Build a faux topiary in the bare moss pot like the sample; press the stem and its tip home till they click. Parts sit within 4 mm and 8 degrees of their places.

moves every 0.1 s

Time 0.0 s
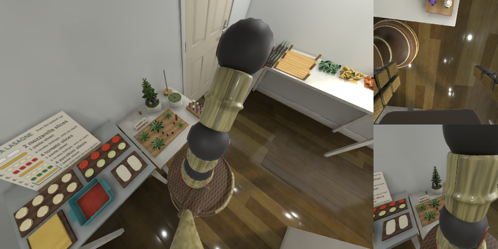C560 R564674393500600500554500584132e530538319

R500498499
B499498502
B497494506
B494489512
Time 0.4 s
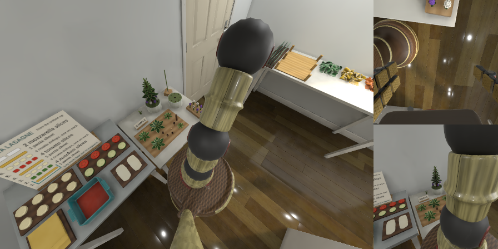C560 R565673393500600500554500584132e531538319

R502500499 B491484518
B488478523
B485473528
B483468533
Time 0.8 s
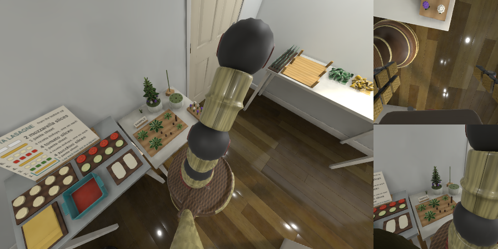C560 R565674393500600500554500584132e530539319

B481465537
R500498499 B480462541
B479459543
B478457544
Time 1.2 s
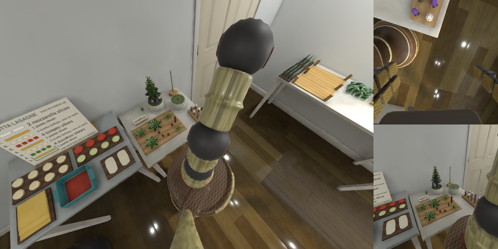C560 R565674393500600500554500584132e529539318

B478457545
B478458545
B478458544
B479460542
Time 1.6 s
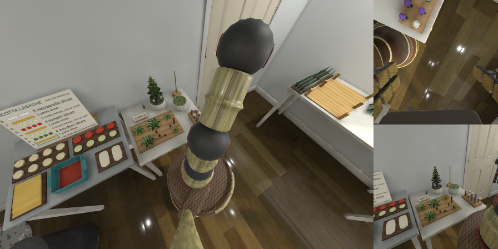C560 R564674393500600500554500584132e528538318

B481463539
B482466536
B484469532
B486474527
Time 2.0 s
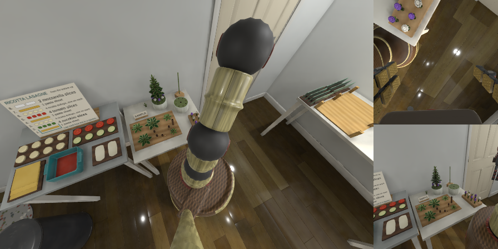C560 R564674392500600500554500584132e529538318

B489479522
B492485516
B495490510
B497496505
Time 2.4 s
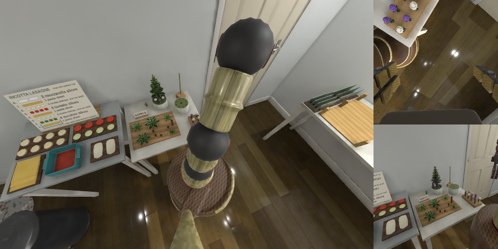C560 R564674392500600500554500584132e529538318

hold
hold
hold
hold
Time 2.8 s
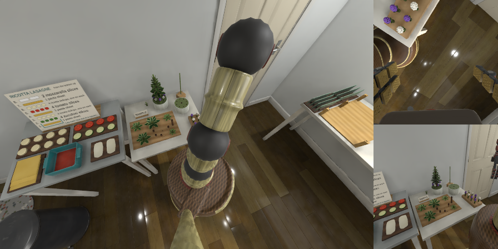C560 R564674393500600500554500584132e530538319

R497500498500500500460
R492502495500501500460
R483505491500502500460
R475508487500503500500
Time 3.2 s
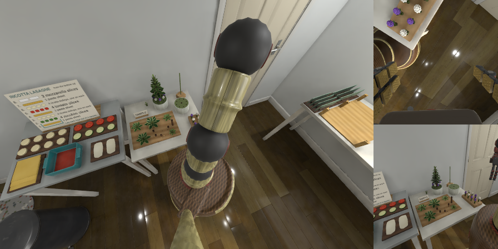C560 R559676390500600499555501583132e529538318

R466511484501504500500
R459516481501505501460
R455520480500505501460
R455522480500505501460
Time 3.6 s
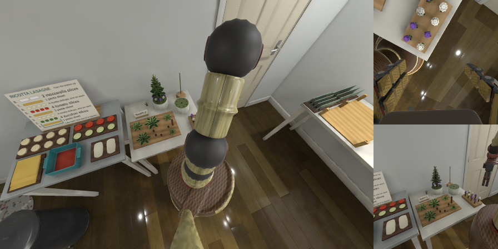C560 R539685382501600500562500578099e522538315

R456525480500504501460
R458528480500503501460
R464530483500502501460
R471531486500501501460
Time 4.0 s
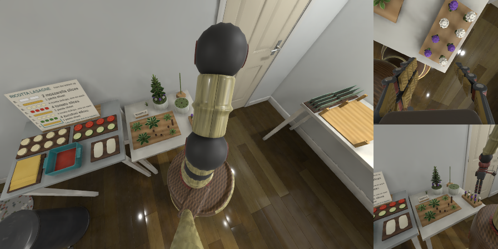C560 R525697376501600500565499576067e518540318

R481528491500500501466
R490522494
R497514496
R500506498
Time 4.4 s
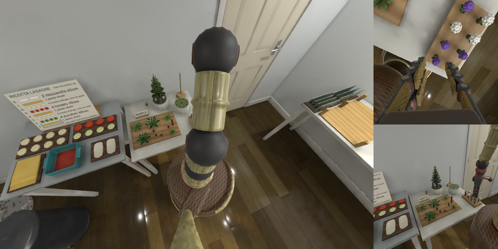C560 R521706373500600500565500576037e517544324

R500501499
hold
R500499499
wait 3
R501498498
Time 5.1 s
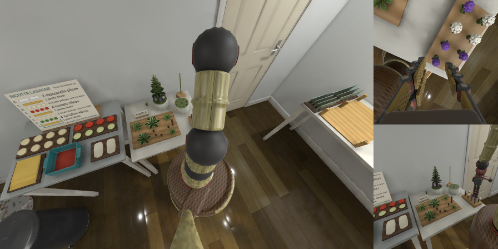C560 R521706374500600500565500576037e517544325

R501497497
hold
hold
hold
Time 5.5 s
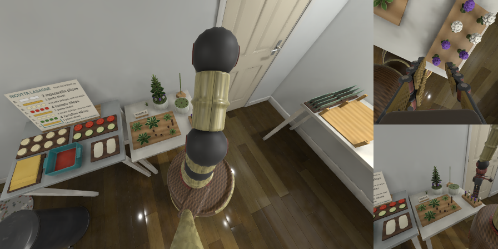C560 R521706373500600500565500576037e517544325

R501503499
R501508499
R502515498
R503520498
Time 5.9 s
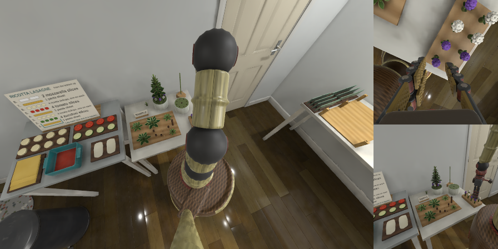C560 R521710373500600499565500576037e517546328

R502521499
R501519499501500500491
R500512498
R500506498
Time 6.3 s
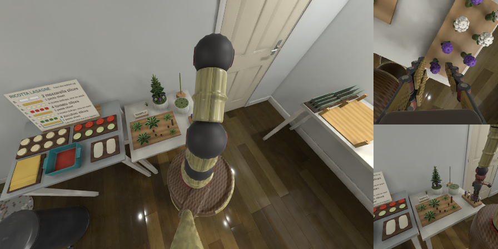C560 R522718373500600500565500576037e518552335

hold
hold
hold
R500499499500500500484
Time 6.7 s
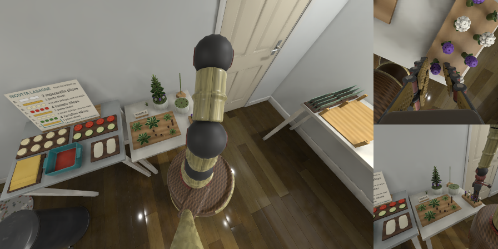C560 R522719373500600500565500576028e518552335

R500499499
hold
hold
hold
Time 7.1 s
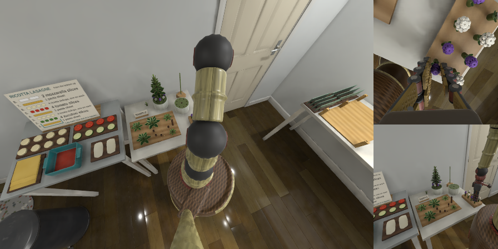C560 R522719373500600500565500576017e518552336

R501498499500500500497
hold
hold
hold
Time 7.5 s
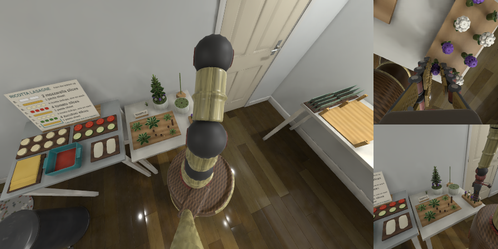C560 R522719373500600500565500576016e518552336

R500494499
R500489499
R500481499
R500472499500501500500
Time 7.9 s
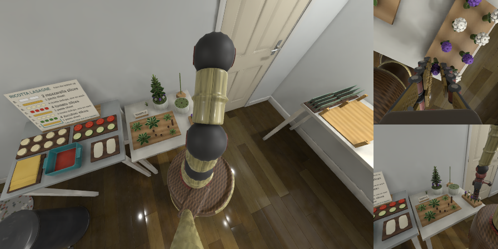C560 R522713373500600500565500576016e518549332

R498462502500503500500
R496456507500505500500
R491455516500507500500
R487457525499510501500
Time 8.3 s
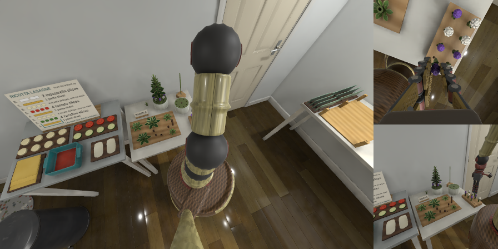C560 R519695379500600501571499570016e516541320

R482463534499514501500
R480470540500517500500
R477479543500517500500
R476484544500517501500
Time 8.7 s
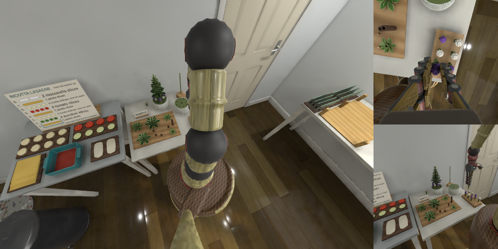C560 R510684396500600500586500551016e512539322

R476489545500516501500
R476492545501513500500
R476498545501510500500
R477504542501507501500
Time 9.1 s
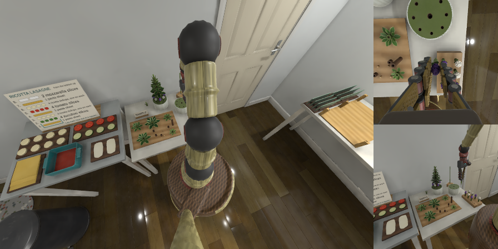C560 R499683416501600499594500534016e508545335

R482513535501504501500
R487519526
R492521514
R496519505
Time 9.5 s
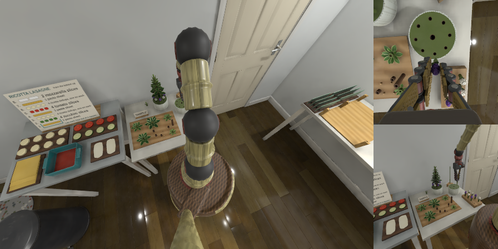C560 R494691426500600499595500532016e505553346

R500513500
R501506499
hold
hold
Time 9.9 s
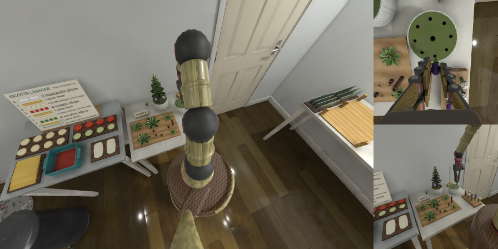C560 R494694426500600500595500532016e504555348

R500498499
hold
R500499499
R500501498
R500505498
R499509498
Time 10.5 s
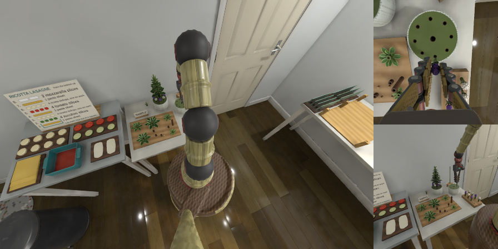C560 R494696426500600500595500532016e504556349

R498512498
R499511498
R500510498
R501511498
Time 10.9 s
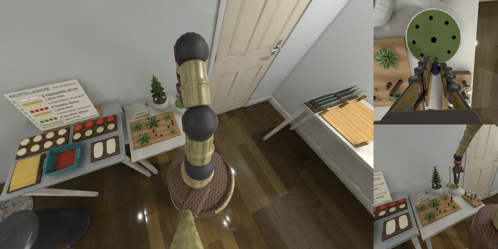C560 R493701426500600500595500532016e504558351

R501512498
R500508499
R500503500
R500500499
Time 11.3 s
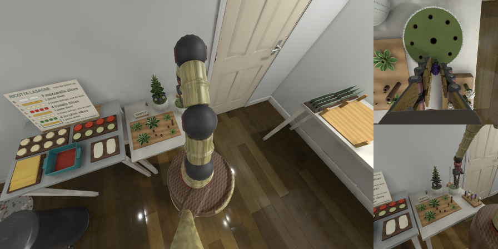C560 R493706426500600500595500532016e503561353

hold
hold
R500499498500500500513
hold
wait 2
